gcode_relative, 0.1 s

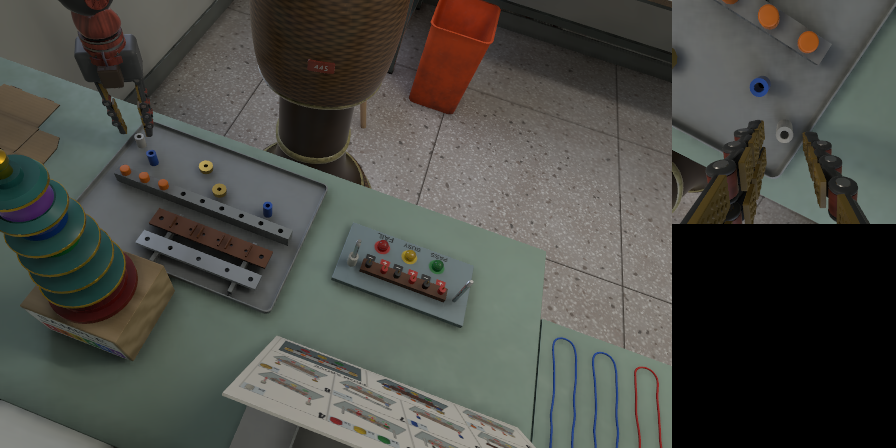R 416 -348 71, -1 0 -100, 30 -95 -1, 34. Base. Camera 1016 -1 743, -53 8 -84, -6 99 13

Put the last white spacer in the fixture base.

G91 G1 X-0.2 Y0.0 Z-2.3
